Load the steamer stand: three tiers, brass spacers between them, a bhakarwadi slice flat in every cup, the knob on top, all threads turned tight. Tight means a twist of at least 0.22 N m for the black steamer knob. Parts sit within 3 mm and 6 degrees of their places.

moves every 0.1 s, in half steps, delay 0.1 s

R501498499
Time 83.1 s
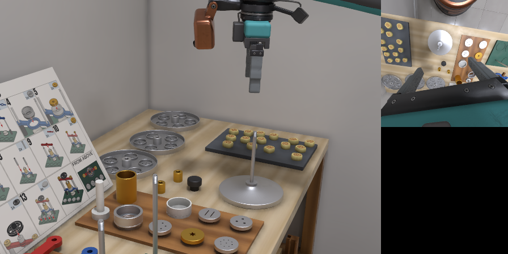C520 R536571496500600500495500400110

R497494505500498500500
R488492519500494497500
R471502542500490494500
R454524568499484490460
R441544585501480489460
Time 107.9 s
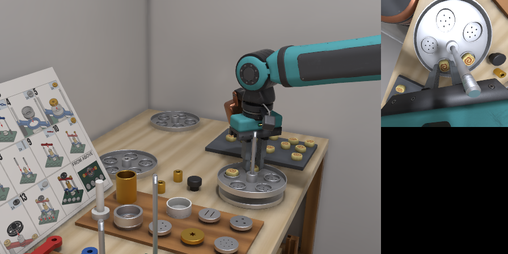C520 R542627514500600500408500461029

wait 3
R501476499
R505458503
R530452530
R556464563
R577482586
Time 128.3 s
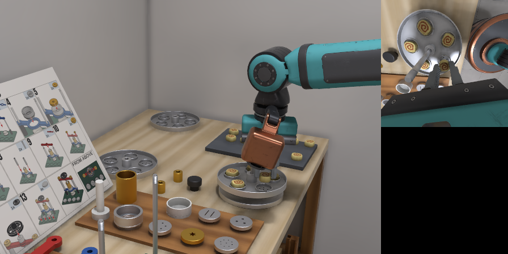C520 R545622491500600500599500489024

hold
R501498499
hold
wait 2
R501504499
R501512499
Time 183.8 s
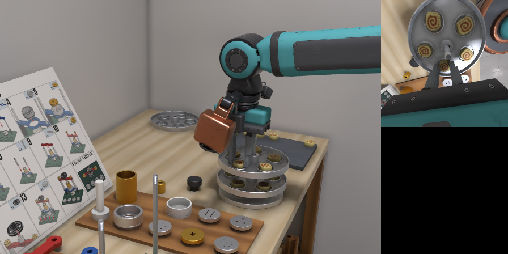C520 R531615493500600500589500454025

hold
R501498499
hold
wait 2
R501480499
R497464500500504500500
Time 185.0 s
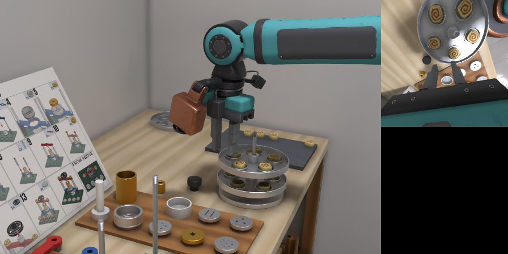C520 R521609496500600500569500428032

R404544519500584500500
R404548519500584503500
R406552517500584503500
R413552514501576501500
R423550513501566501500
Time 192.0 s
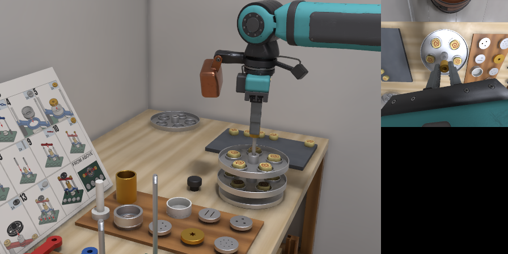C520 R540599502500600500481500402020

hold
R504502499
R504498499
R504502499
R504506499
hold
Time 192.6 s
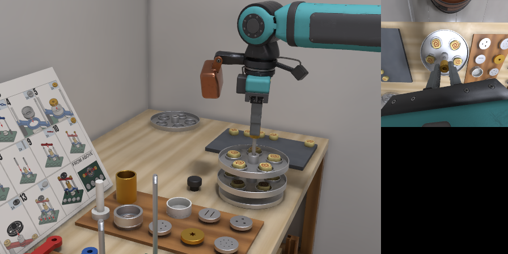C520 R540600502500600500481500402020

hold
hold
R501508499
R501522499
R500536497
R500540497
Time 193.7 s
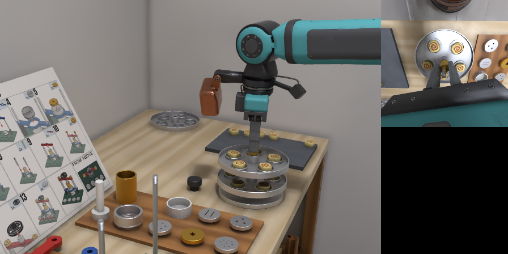C520 R540610502500600500481500402020

R501498499
hold
hold
hold
R501476499
R493456501
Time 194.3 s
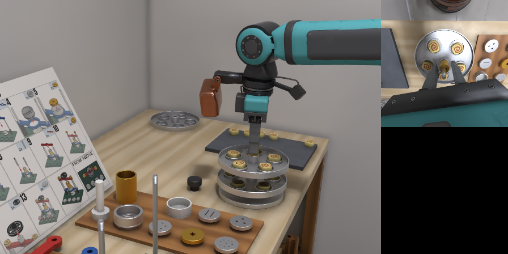C520 R540610502500600500481500402032

R462444518500498500500
R427450538500494500500
R407470564500488500500
R406490581500482500500
R422510596500478500500
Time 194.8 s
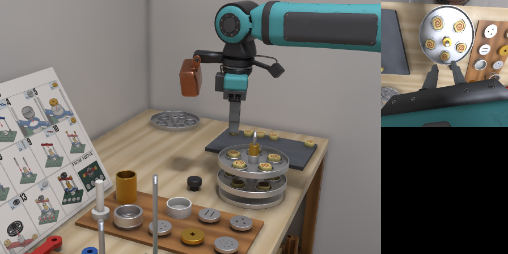C520 R527600510500600500486500401032

R433522605500478500500
R446526613500478500500
R454528616501476501500
R462528620501476501500
R466528621501476501500
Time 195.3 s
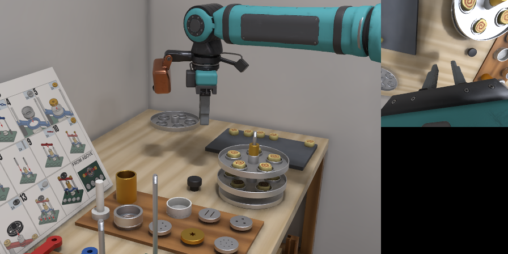C520 R512606535500600500504500400032

R469526622500476500500
R472526622500476500500
R475526622503478500500
R476526623503478500500
R476528623503478500500
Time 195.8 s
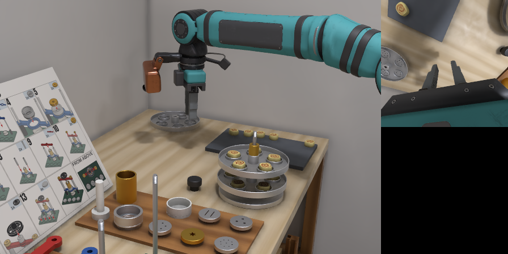C520 R505612564500600500523500403032

R478528625500476500500
R476528623500476500500
R479528623500476500500
R478530622501478501500
R479532621501478501500
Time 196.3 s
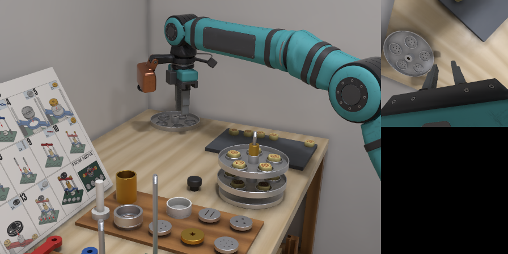C520 R499620592500600499541499409032

R480534612503480500500
R483534601501482499500
R487528573501486499500
R492522545500490500500
R498510518
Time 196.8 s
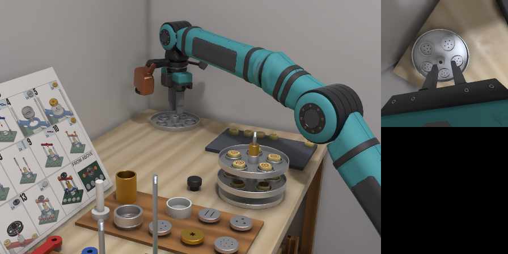C520 R494628616500600500554500416032

hold
hold
hold
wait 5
R501510499
R501522499
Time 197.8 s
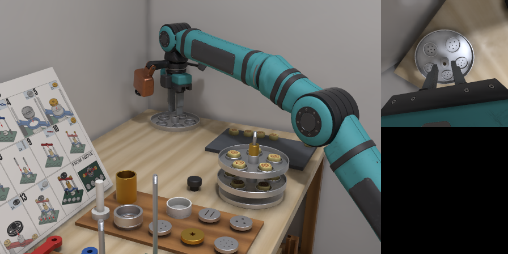C520 R494629617500600500555500416032

R501530499
R502526496
R502514496
hold
hold
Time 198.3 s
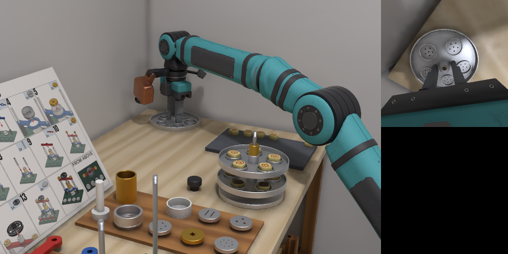C520 R494635617500600500555500416032

R501496499501500501468
hold
hold
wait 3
R505478490
R507458481
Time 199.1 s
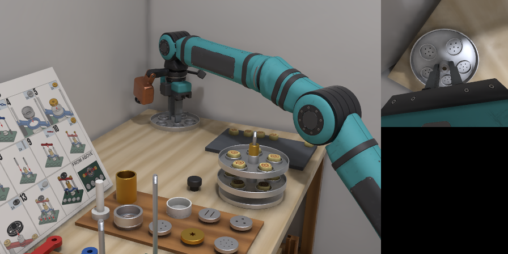C520 R494635617500600500555500416023

R515434451500496500500
R521422425500494500500
R528424400500494500500
R530430390500494500500
R532442386500492500500
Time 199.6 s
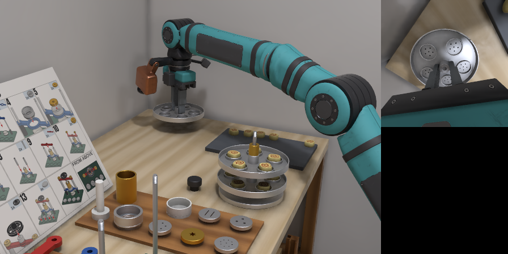C520 R498623605500600500557500418023

R533448384500492500500
R533452381500492500500
R534454379500492500500
R534456379500492500500
R534458379499492501500
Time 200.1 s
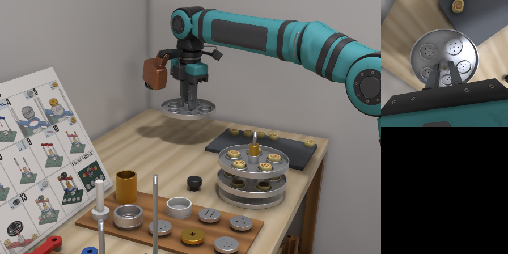C520 R505612579500600501562501421023

R535458380499492501500
R535460380499492499500
R535460377499492499500
R535460377500492500500
R535460377500492500500
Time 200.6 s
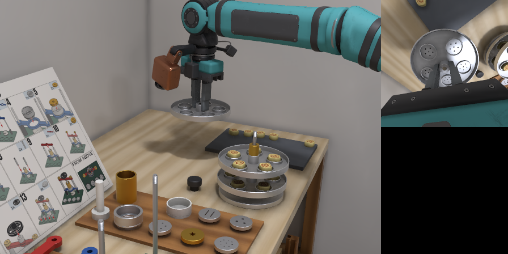C520 R513603549500600500567500426023

R535460380500492500500
R530464387497492500500
R528468400499494501500
R523476423500496500500
R516482448500498500500
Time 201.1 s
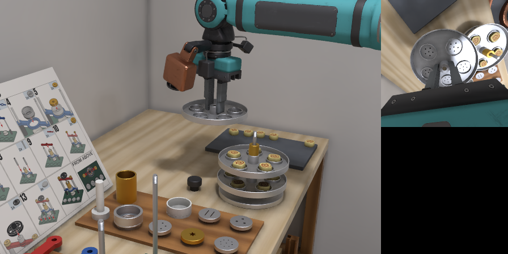C520 R520596525500600500571500430023

R509488474
R503494489
hold
hold
hold
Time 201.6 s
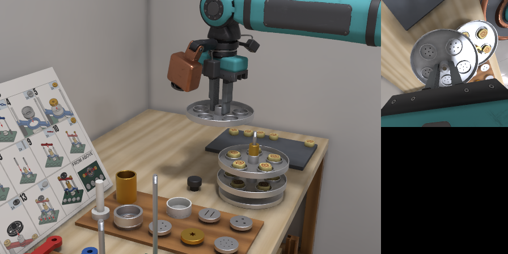C520 R521594519500600500572500431023

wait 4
R515496484
R531496469500498500500
R558494445
R575494430
R578496428
R567498437
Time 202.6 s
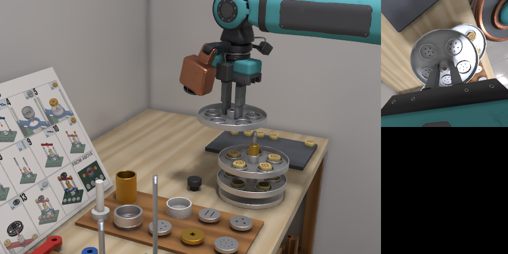C520 R530594511500600500573500431023

R546506459
R527512476
R512520489
R506522495
R503524497
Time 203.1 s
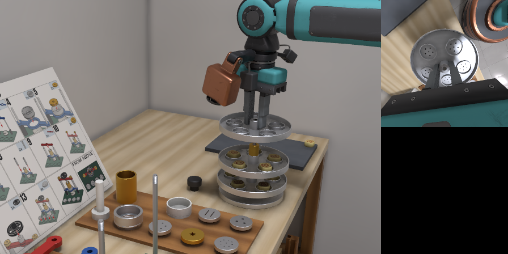C520 R540597502500600500573500431023

R501520499
R501512499
hold
hold
hold
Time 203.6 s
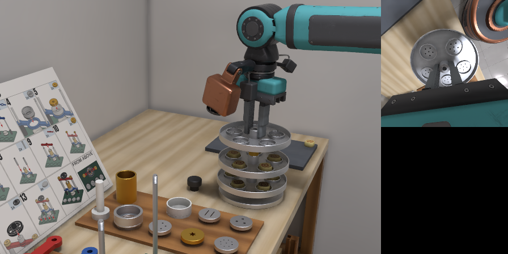C520 R540601502500600500573500431023

R501504499
R501512499
R501516499
R501514499
hold
R503502497500500500510
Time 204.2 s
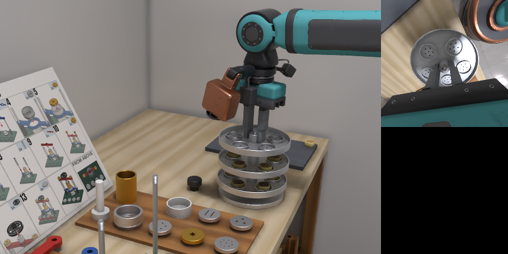C520 R540604502500600500573500431023

R503498497500502500509
hold
hold
hold
hold
R503478500
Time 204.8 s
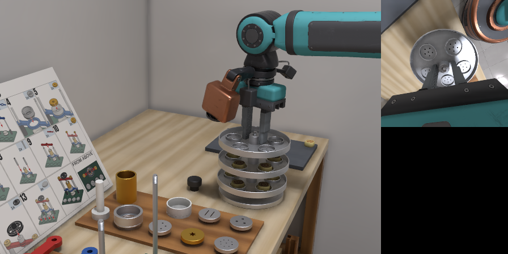C520 R540604502500600500572500431033

R509458508
R535454536500498500500
R563468570500496500500
R580494595500494500500
R582514604500492500497
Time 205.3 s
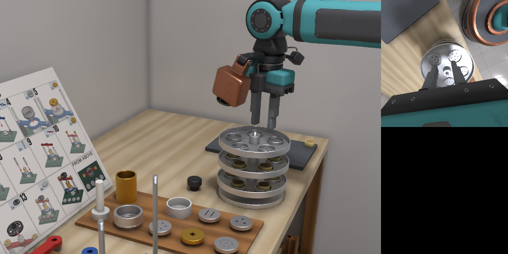C520 R549598512500600500573500432033

R581532605500492500500
R579540606501492499500
R578546605503492500500
R575550602503490500500
R574554600501490499500
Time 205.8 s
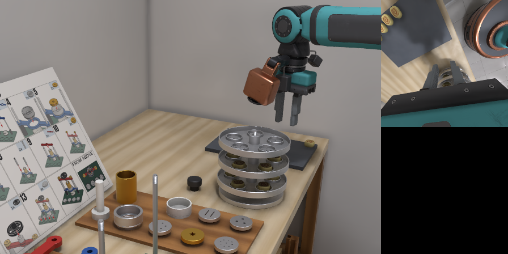C520 R564606534499600499577500437030

R574556600501490499500
R574558600501490499500
R572560599501490499500
R570560593501492499500
R562558584501494499500
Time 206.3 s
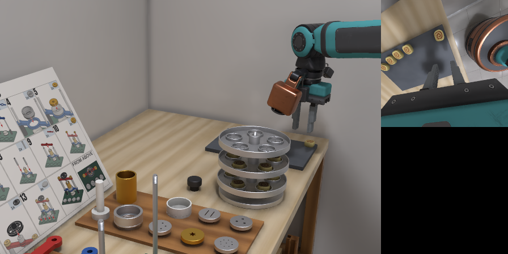C520 R582621560499600499582500443030

R546548561501494499500
R529536536
R513520515
hold
hold
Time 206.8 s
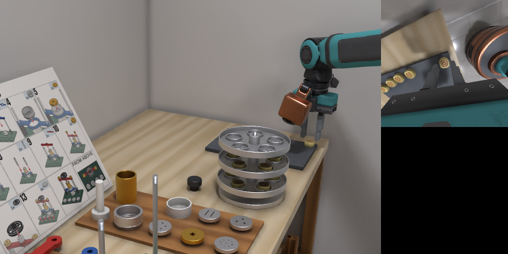C520 R588628568500600499584500446030

hold
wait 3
R501506499501498501500
R501514499
R501516499
R500514497500498500500
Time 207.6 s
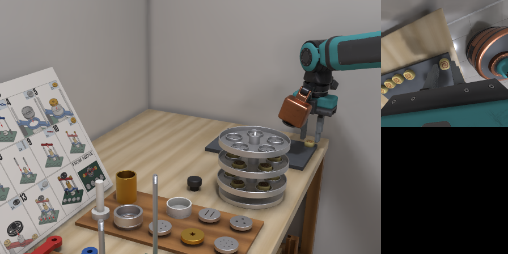C520 R588630568500600500584500446030

R502508496
hold
hold
R501496499500500500495
hold
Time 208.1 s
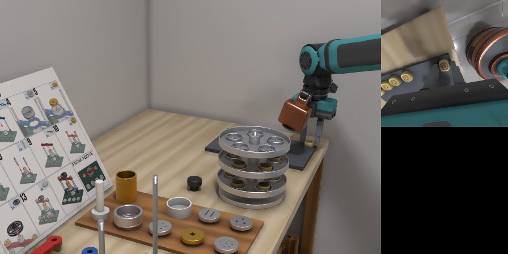C520 R588632568500600500585500447029

R501498499
hold
hold
hold
R501478499
R497456494
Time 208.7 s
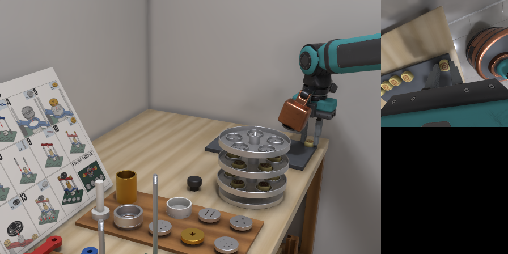C520 R588632568500600500585500447025

R480432472
R459422448
R442424426
R435430419
R431434414500502500500
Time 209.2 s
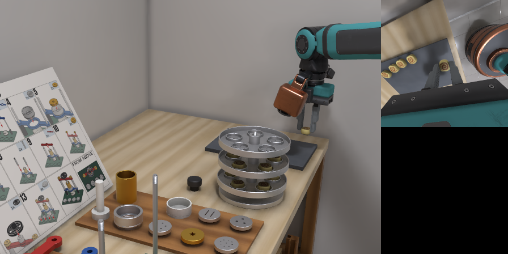C520 R582619561500600500585500447025

R428438414
R427440410
R426444411
R427444410
R426446408
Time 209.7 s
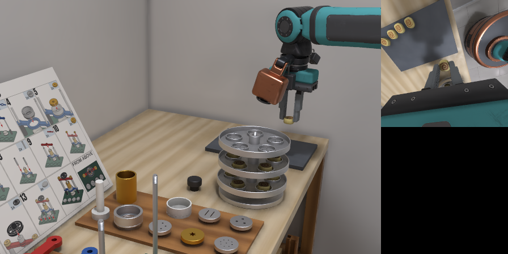C520 R565605541501600500584500446025

R424454407499502501500
R423462408
R427482412
R436502423
R459520445
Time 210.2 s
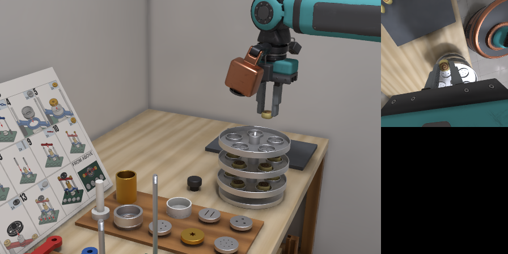C520 R546596519500600500584500446025

R479526471
R493520490
hold
hold
hold
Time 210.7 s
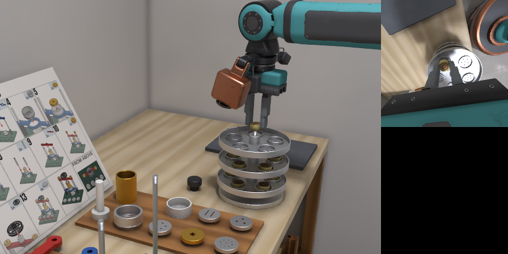C520 R542600514500600500584500446025

hold
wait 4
R503506497501502501500
R503512497
R500516497
R499514499
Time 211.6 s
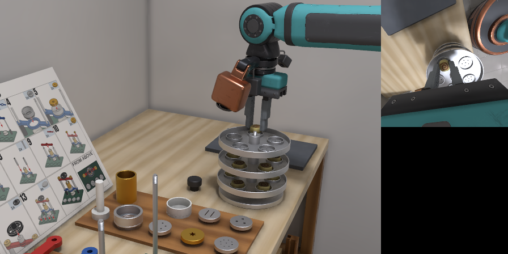C520 R542602513500600500583500445025

hold
R503502497501500499505
R503498497
hold
hold
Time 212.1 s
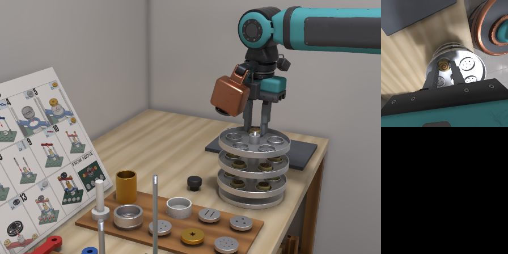C520 R542604513500600501583500445030

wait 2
R503478497
R501460504500502500500
R499458538500508500500
R497476578500516500503
R495504609500522500500
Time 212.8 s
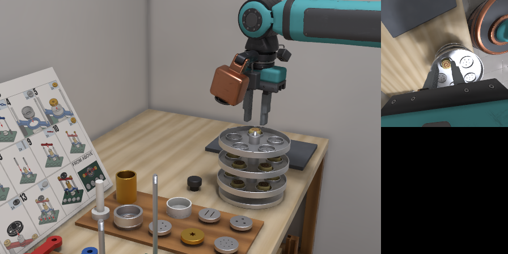C520 R542598517500600501582500442030

R495524617500524500500
R496538619500524500500
R496544616500524500500
R495548614501524501500
R495548614503524500500
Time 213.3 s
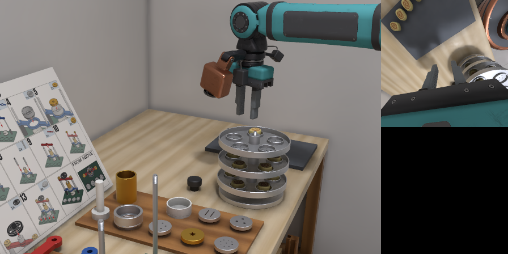C520 R540605544500600499569499428033

R495550614503524500500
R497550613501524499500
R497552613500524500500
R497554610501522501500
R496554603501520501500
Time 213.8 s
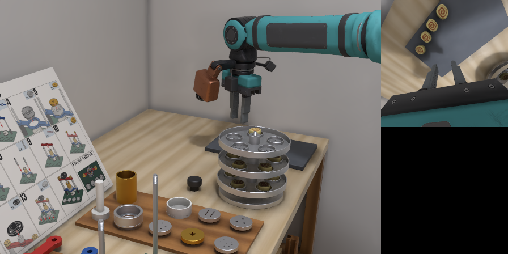C520 R539618571500600499554499416033

R496550589503518500500
R498542564501514499500
R499530538
R501514516501504501500
R501504504
